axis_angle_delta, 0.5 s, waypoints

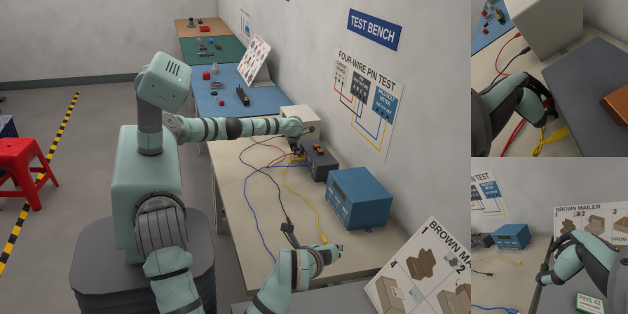R 417 -250 1056, 12 78 -61, 99 -15 0, 17, tips 14 19 90, 14 60 91, 6 37 62. L 651 495 851, 29 -23 -93, 6 -96 26, 0, tips 12 -29 89, 16 -46 91, 5 -38 52. Base. Camera 97 -833 1709, 16 84 -52, 98 -20 -1

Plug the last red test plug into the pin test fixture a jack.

right position: 0.1 0.0 -0.1; rotation: 0.35 0.92 0.17 0.1; gripper: 1.7; thumb: 0.0 0.0 0.0; middle: 0.0 0.0 0.0
left position: 0.6 -0.3 0.1; rotation: 0.00 -0.35 -0.94 0.2; gripper: 0.0; thumb: 0.6 -2.2 -1.4; index: 0.5 2.1 -1.7; middle: 0.0 0.1 0.1
base: 0.0 0.0 0.0
